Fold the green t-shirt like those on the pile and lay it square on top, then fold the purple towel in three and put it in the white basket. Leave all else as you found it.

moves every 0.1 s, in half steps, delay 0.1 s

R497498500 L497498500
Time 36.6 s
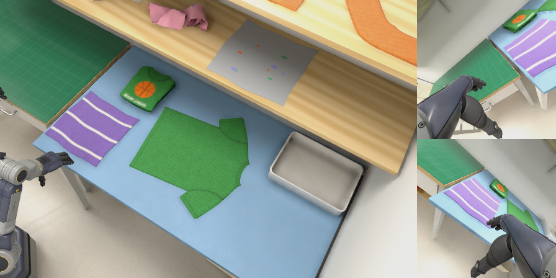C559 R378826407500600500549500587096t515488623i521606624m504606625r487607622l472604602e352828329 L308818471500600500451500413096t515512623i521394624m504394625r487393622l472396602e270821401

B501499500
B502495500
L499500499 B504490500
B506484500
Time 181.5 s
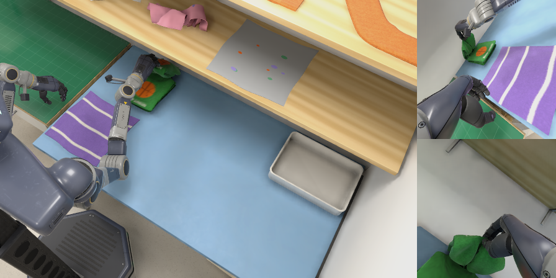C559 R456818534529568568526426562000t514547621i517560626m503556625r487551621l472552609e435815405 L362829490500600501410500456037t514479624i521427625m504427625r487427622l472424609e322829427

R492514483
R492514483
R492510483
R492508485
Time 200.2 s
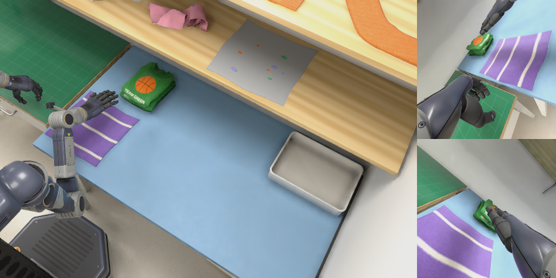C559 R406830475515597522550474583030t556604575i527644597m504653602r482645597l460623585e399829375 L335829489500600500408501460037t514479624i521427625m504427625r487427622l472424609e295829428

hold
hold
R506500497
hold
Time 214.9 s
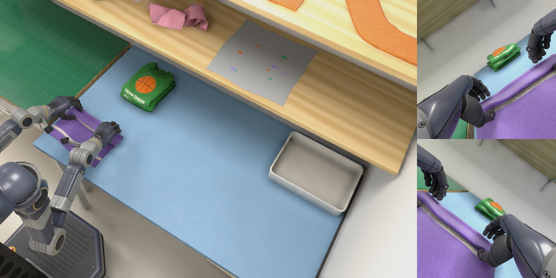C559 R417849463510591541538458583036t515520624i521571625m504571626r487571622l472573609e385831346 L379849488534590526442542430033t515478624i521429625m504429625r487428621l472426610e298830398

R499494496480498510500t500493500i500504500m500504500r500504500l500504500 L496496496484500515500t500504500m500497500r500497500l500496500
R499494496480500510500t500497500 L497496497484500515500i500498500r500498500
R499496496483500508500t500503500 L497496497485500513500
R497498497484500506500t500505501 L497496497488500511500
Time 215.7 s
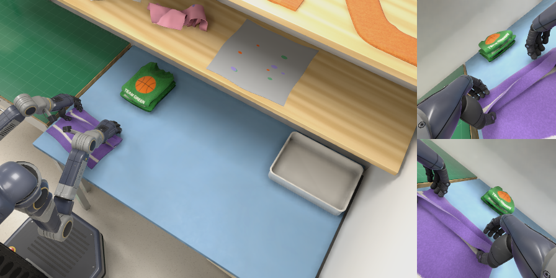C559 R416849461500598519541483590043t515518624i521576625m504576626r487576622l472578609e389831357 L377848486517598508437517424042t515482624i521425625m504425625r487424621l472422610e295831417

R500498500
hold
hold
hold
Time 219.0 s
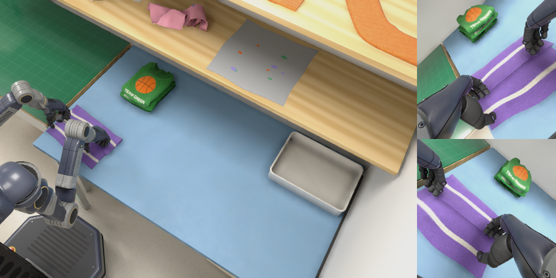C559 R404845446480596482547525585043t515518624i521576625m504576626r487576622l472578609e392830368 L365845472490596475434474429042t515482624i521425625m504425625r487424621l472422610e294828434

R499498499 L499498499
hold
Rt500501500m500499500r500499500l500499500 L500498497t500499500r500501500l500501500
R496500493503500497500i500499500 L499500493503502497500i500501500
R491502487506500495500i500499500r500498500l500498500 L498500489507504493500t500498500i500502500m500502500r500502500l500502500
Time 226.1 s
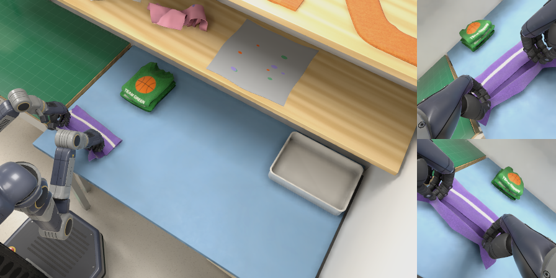C559 R401845444487599493549513586000t515545621i516560625m503554624r488551622l473553609e389831359 L368845470497599485429487431000t514454621i518439625m504443624r488446622l472444610e292830427

R515480511490500504500 L508478517491500508500
R516484512490500504500 L509482519491500508500
R516488512491502505500 L510486520494498508500
R518494514491502505500 L510492520494498508500
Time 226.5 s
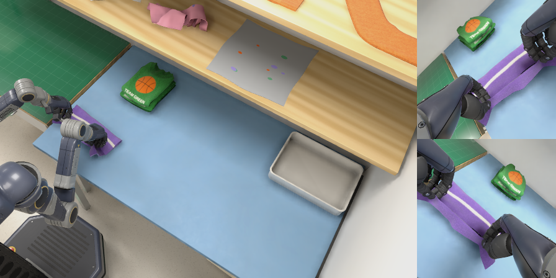C559 R404841447482597485548522585000t515545621i516560626m503554624r488551622l473553609e392830369 L370841474490597478430478432000t514454621i518439625m504443624r488446622l472444610e294824444

R519500515488500505500 L509498522493500507500
R520502517488500505500 L512500525493500507500
R520502517491500505500 L514502525494500508500
R520504517493502504500 L513504523494500508500
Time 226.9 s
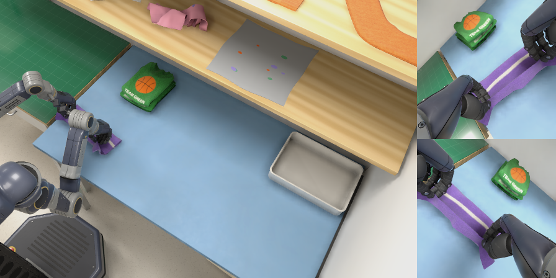C559 R407840451478595478547530583000t516545621i517560626m503554624r488551622l473553609e395828378 L373840478485595473431470434000t515454621i518439625m504443624r488446622l472444610e297820452

R519506515494502503500 L510504520
R516506512m501491496 L509504519499498501500
R514510509 L508508517
R514516509 L506514516
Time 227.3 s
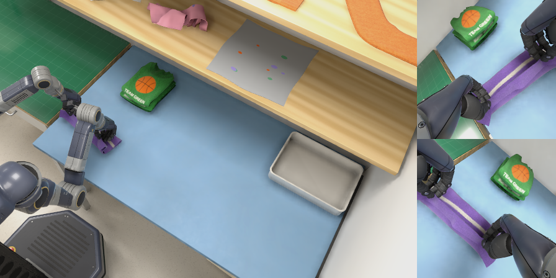C559 R410841455475593474546535582000t516545621i517560626m503554624r488551622l473553609e397826383 L377841482481593470433465435000t515455621i518439625m504443624r488446622l472444610e301817457

R512518508t504528484l500499500 L504518513
R511518503 L502518511
R510514502 L501514510
L498506504501500501500
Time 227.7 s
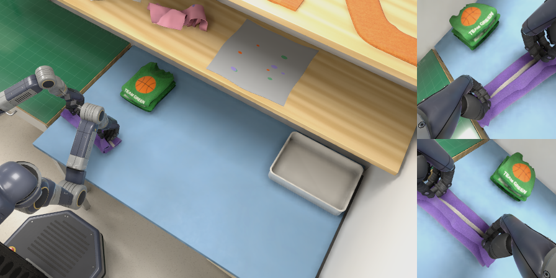C559 R412845457475593474546535582000t516545622i517560626m503554625r488551622l473552609e397826383 L379845485482593469433465435000t515455621i518439625m504443624r488446622l472444610e302816458

hold
hold
R502500496502500496500t504528485 L494498503503500497500i502522492
R500498497506500495500t503520491i503481493m501495497r500502500l499503500 L494496503506500495500t504483491i502517494m500504498r500498500l500498500
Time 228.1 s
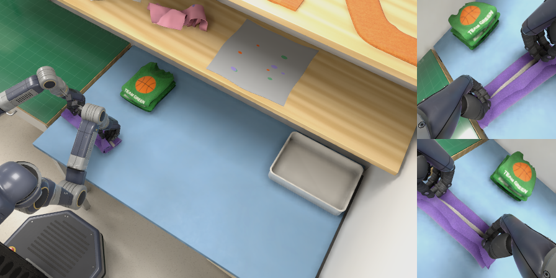C559 R413846458475593474546535582000t516545622i517560626m503554625r488551622l473552609e397826383 L379846485481593469433465435000t515455621i518439625m504443624r488446622l472444610e302816458

R499496496509502495500t501502499i504492497m501502499r500508500l500506500 L496496501507498493500t501500500i502507498m500499500r500494500l500495500
R499496496509502495500t499490502i503498499m501505500r500508500l500507500 L497496500507498493500t500512503i502499500m500495501r500492500l500494500
R500496497507500493500t498484502i502504499m501510500r500508500l500509500 L496496498507500493500t499516503i501496500m500493501r500492500l500493500e486504494
R499496499509500495500t497486503i501502500m500506501r500505500 L499496499507500493500t498515503i501496500m500495501r500496500
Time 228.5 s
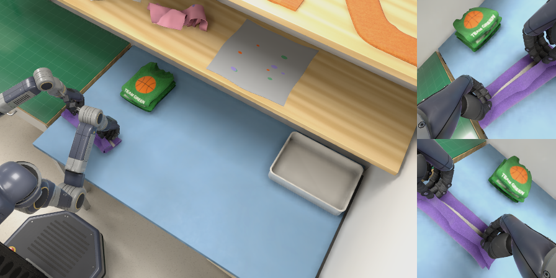C559 R413845458478595479548529583001t518542622i520560625m504556624r488557622l472557609e396827381 L379845485486595473432471433002t516458622i520440625m504441624r488441622l472439610e301818455

R496496498510500493500t499489501i501507500m500507500r500507500l500508500 L500498497507500493500t499509501i500495500m500495501r500495500l500494500
R497498497510500493500t500496500i500504500m500504500r500506500l500506500 L500498497508502490500m500497500
R499498499512500495500t500497499i500505500m500505500r500506500l500506500 L500498497508500490500t500503500i500496500m500496500r500496500l500495500
R499498499512500495500t500498500r500504500l500504500 L500498497509500492500i500497500m500497500r500497500
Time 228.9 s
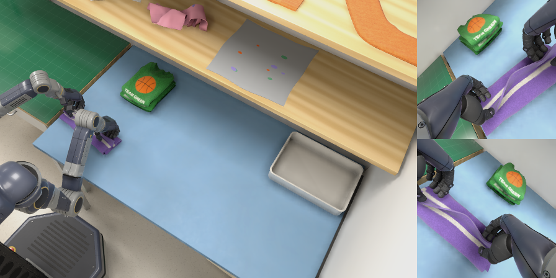C559 R413845458483597486549521585023t515527624i521565625m504565625r488565622l472567609e395828377 L379845486491597479430479432023t515473625i521435625m504434625r488434622l472432610e298820453

R500498500510500493500t500497500i500504500m500503500r500504500l500504500 L500498497509500492500t500503500i500496500m500496500r500496500l500496500
R500498500510500493500t500496500i500504500m500504500r500504500l500504500 L501498499510500491500t500503500i500497500m500497500
R499498499513500494500t500496500i500504500l500504500 L501500499510500491500t501504500i500496500m500497500r500496500l500496500
R499500499513500494500t500496500i500504500m500504500r500504500l500504500 L500500497509500489500i500497500m500497500
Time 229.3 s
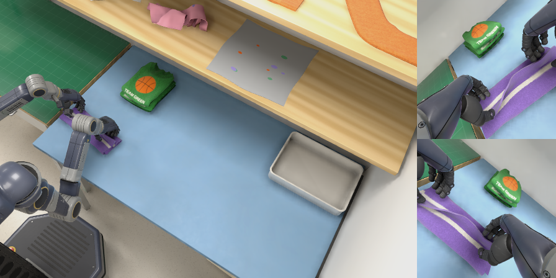C559 R413844459487599494550512586031t515524624i521570625m504570625r488571622l472572609e394829373 L379844486498599486429489430031t514476625i521430625m504430625r488430622l472428610e296822448

R501500501515500492500t500497500 L501498501510500488500t500504500i500497500m500497500r500497500l500496500
R504500504516500491500t500496500i500503500m500504500r500504500l500504500 L504500504513500488500i500497500m500497500r500497500
R505502506515500492500 L505502506513500488500t500503500i500497500m500497500r500497500l500497500
R507502507513500491500 L505500506510500488500
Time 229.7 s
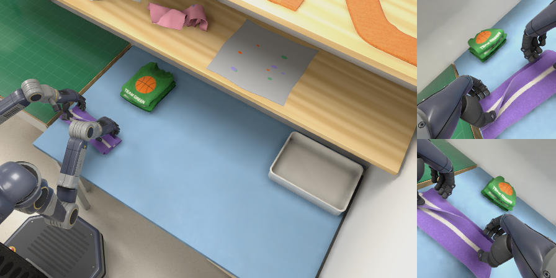C559 R414845460493600505550499587039t515520624i521574625m504574625r487575622l472577609e392831367 L380844487506600494429501430039t515480625i521426625m504426625r488426622l472424610e294825441

R507500507510502493500 L507500507508500490500
R505500506509500495500 L507502507507500493500
R507502507507500496500 L507502507506500495500
R507502507506500497500 L507500507504500496500
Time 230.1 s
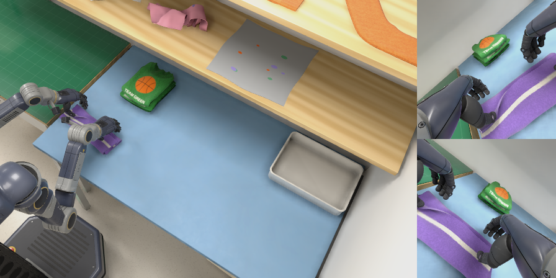C559 R415845462498599513550490586043t515518624i521575625m504576625r487576622l472579609e391831363 L382845489514599501429511430042t515482625i521424625m504424625r488424622l472422610e293827437

R510500508 L507500510503500497500
R510500508501500499500 L507500510
R508498509501500499500 L508498509501500499500
R507498510 L507498507
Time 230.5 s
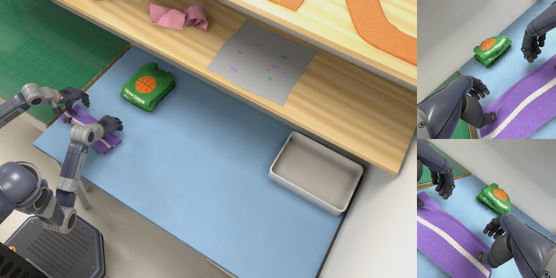C559 R417845464500599516549487586043t515518624i521575625m504576625r487576622l472579609e391831364 L384845491516599503429513431042t515482625i521424625m504424625r488424622l472422610e293827438

R507498510 L507498507
R508498509 L508496509
R508496509 L508496509
R508496509 L508496509
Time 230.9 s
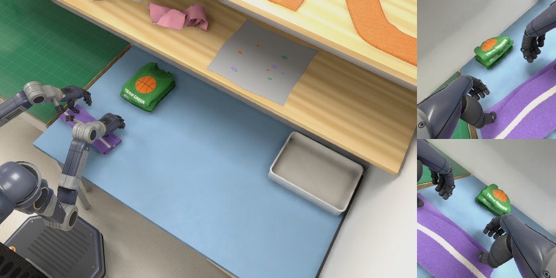C559 R419845467500599516549486586043t515518624i521575625m504576625r487576622l472579609e392831366 L386845494516599504429514431042t515482625i521424625m504424625r488424622l472422610e294826440

R508496509 L508496509
R507496507 L508496509
R504496504 L505496506
hold
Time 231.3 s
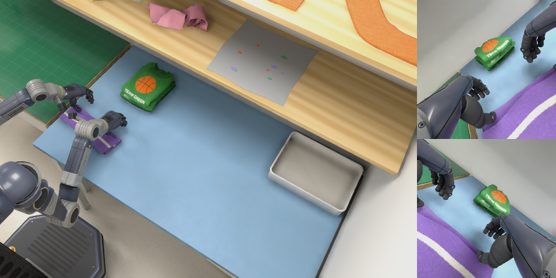C559 R421844469500599516549486586043t515518624i521575625m504576625r487576622l472579609e393830369 L388844496516599504429514431042t515482625i521424625m504424625r488424622l472422610e295824444

hold
hold
hold
R497498497497504503500 L497498494496502501500
R495498494493510504500 L496498490490504504500
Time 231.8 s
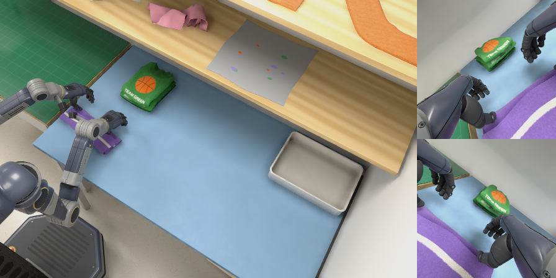C559 R421844469500599516549486586043t515518624i521575625m504576625r487576622l472579609e393830369 L388844496516599504429514431042t515482625i521424625m504424625r488424622l472422610e295824444

R492500494490512504500 L496500490488504505500
R490500492488512505500 L496500490487504506500
R490500492488512508500 L495500488484506506500
R492500491488512508500 L496500487486506505500e500486527
